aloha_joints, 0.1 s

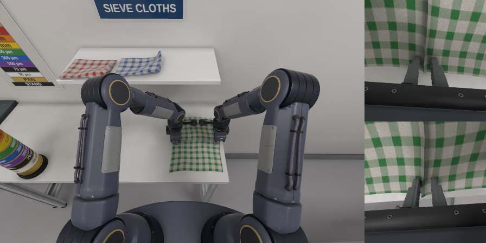R joints -7 53 -9 96 -24 34 -68, 494 -175 14, 0 0 -100, 100 0 0, 18. L joints -14 62 5 89 -38 42 -42, 493 32 14, 0 0 -100, -100 0 0, 19. Torso joints 542. Base. Head 0 52. Camera 48 0 748, 61 0 -79, 0 -100 0
[-0.252, 1.078, 0.094, 1.546, -0.655, 0.737, -0.733, 0.17, -0.124, 0.925, -0.152, 1.673, -0.420, 0.598, -1.184, 0.17, 0.542, 0.000, 0.000, 0.000, 0.001, 0.909]

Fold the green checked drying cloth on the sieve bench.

[-0.250, 1.082, 0.093, 1.547, -0.656, 0.734, -0.733, 0.17, -0.123, 0.929, -0.153, 1.675, -0.421, 0.592, -1.184, 0.16, 0.541, 0.000, 0.000, 0.000, 0.000, 0.909]
